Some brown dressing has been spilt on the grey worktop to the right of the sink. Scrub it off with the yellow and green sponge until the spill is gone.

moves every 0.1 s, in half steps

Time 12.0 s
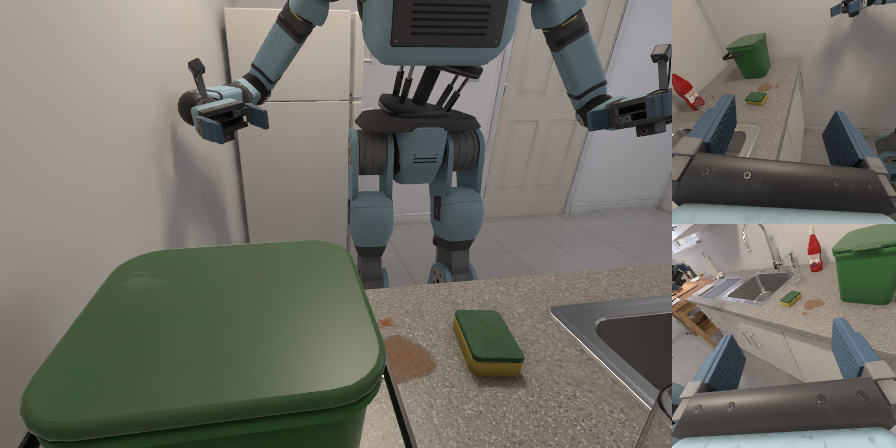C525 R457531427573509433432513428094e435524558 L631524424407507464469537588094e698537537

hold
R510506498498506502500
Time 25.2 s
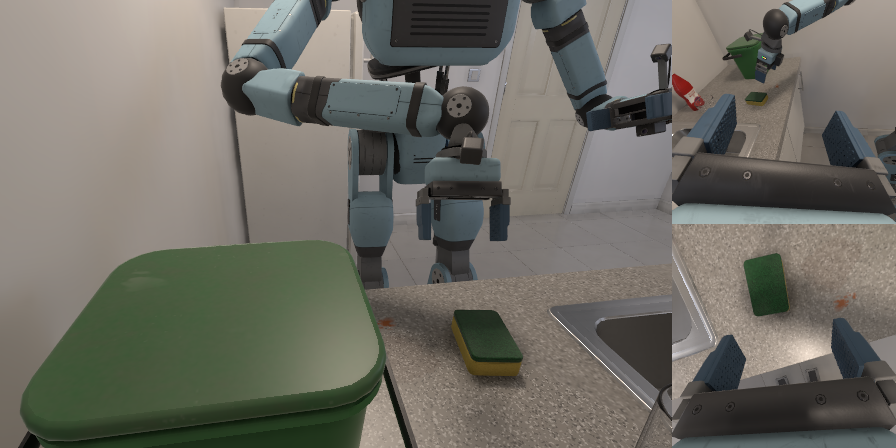C525 R546558367499588452400500502094e459513435 L631524424407507464469537588094e698538537

R485474530
R491484520
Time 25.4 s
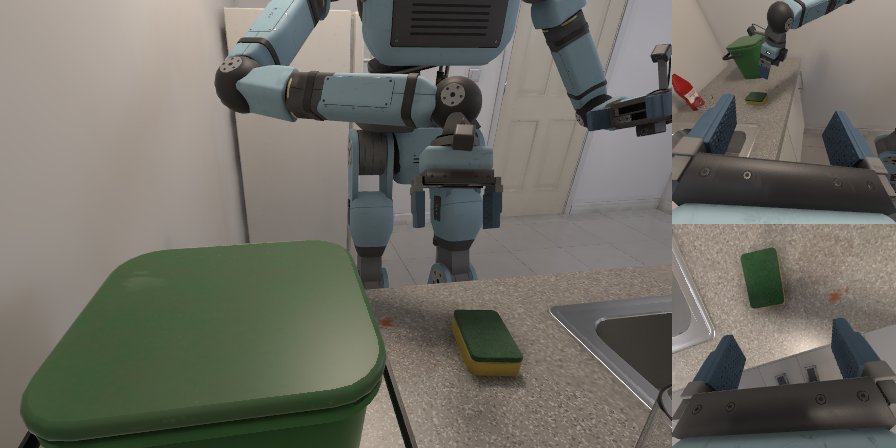C525 R544555370499588452400500502094e456513436 L631524424407507464469537588094e698538537

R496494510
hold
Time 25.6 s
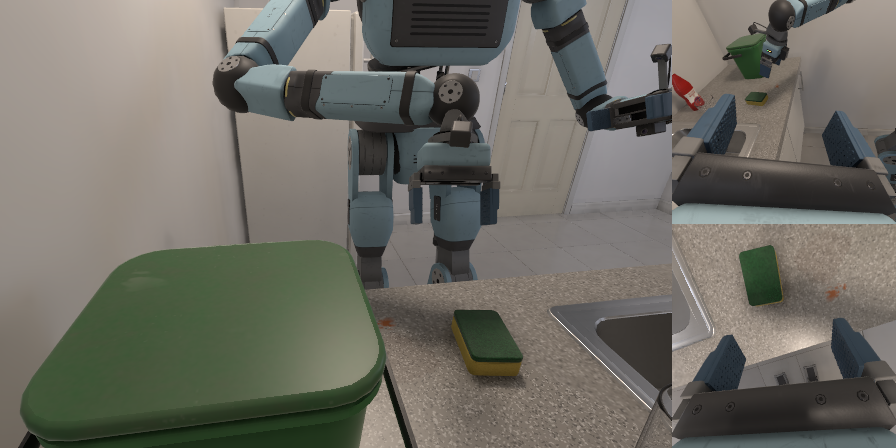C525 R544555371499588453400500502094e455512437 L631524424407507464469537588094e698538537

hold
hold
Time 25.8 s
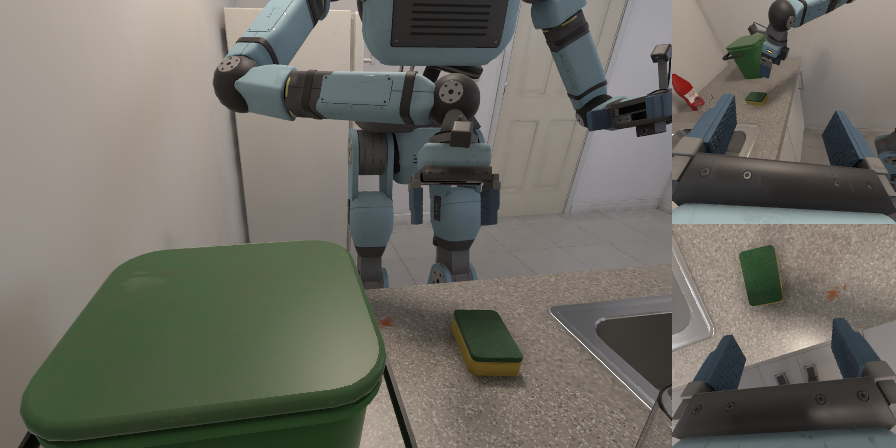C525 R544555371499588453400500502094e455512436 L631524424407507464469537588094e698538537

hold
hold
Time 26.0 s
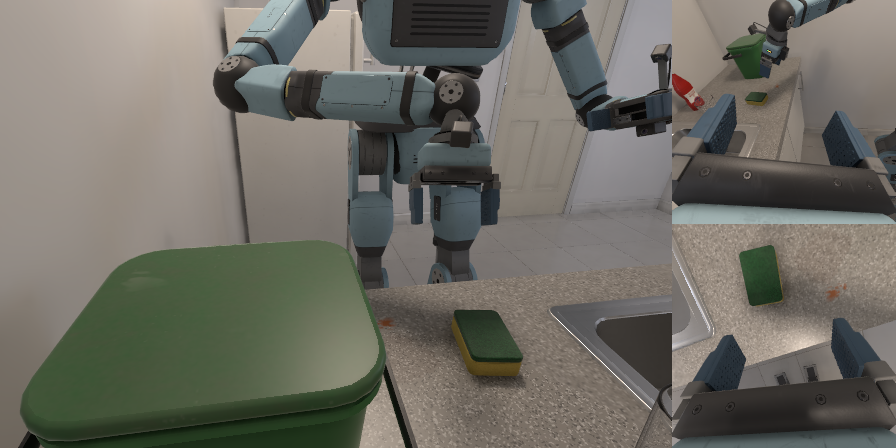C525 R544555371499588453400500502094e455512436 L631524424407507464469537588094e698538537

hold
hold
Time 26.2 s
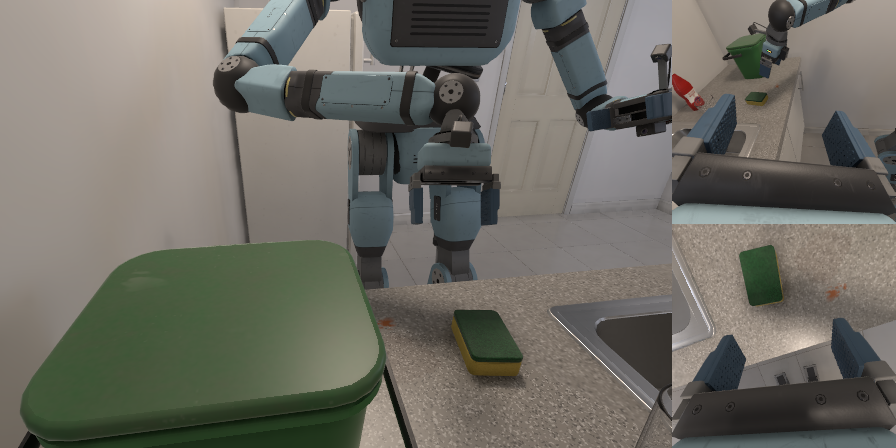C525 R544555371499588453400500502094e455512436 L631524424407507464469537588094e698538537

hold
hold
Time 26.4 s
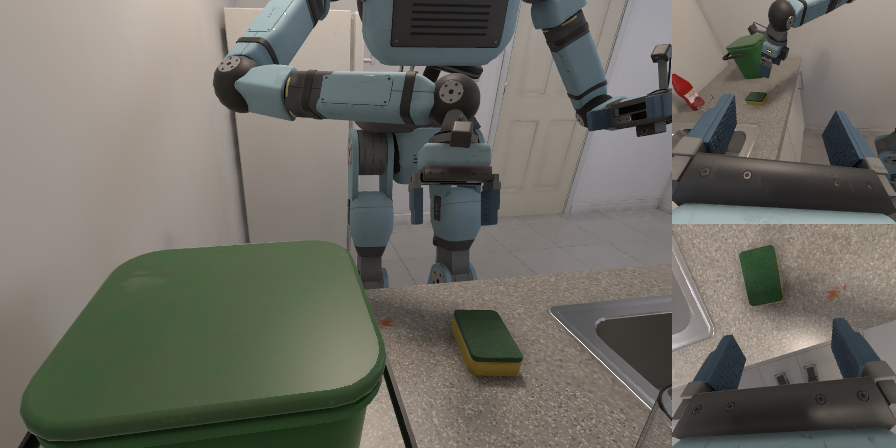C525 R544555371499588453400500502094e455512436 L631524424407507464469537588094e698538537

hold
hold
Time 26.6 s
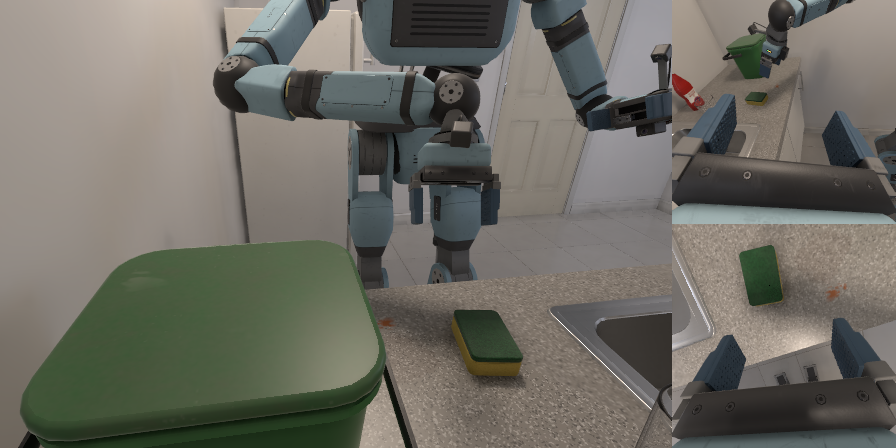C525 R544555371499588453400500502094e455512436 L631524424407507464469537588094e698538537

hold
hold
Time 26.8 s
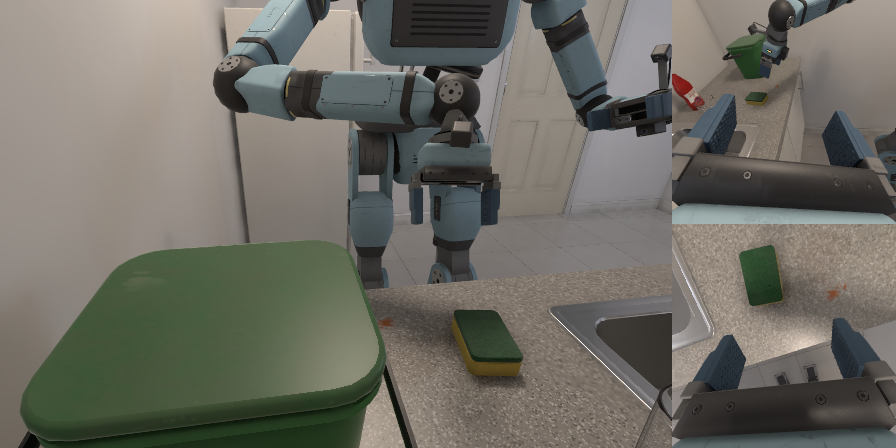C525 R544555371499588453400500502094e455512436 L631524424407507464469537588094e698538537

hold
hold
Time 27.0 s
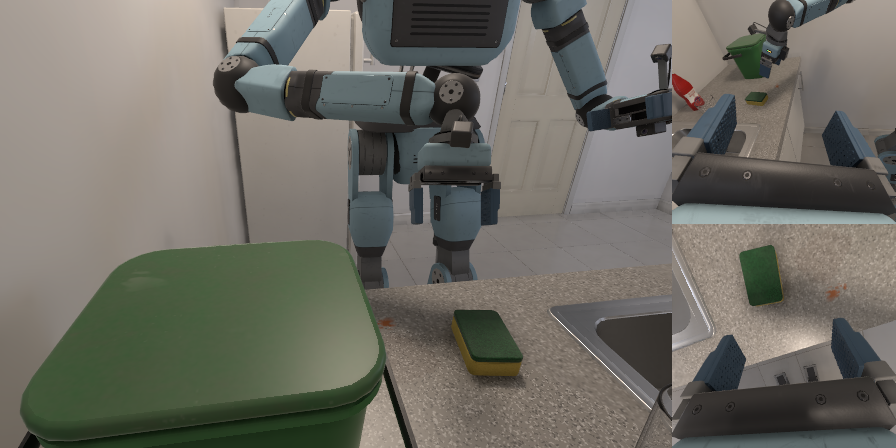C525 R544555371499588453400500502094e455512436 L631524424407507464469537588094e698538537

done
